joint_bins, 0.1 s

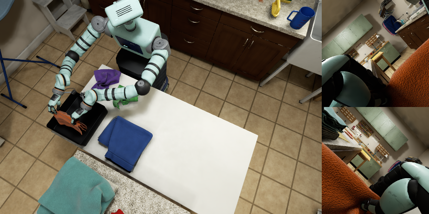R joints 67 37 -25 87 36 -72 61, 744 -175 964, 52 5 -85, 85 2 52, 4, tips 15 28 104, 19 44 106, 5 45 106. L joints 103 32 -81 72 43 -59 102, 743 -28 967, 51 -16 -84, -85 9 -53, 3, tips 12 -28 104, 19 -43 106, 6 -46 106. Torso joints 159. Base. Camera 807 563 2014, -34 -16 -93, -45 89 1

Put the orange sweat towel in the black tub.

133 125 126 115 124 139 123 0 128 128 128 128 128 128 128 128 128 128 123 128 114 125 138 122 0 128 128 128 128 128 128 128 128 128 128 128 128 128
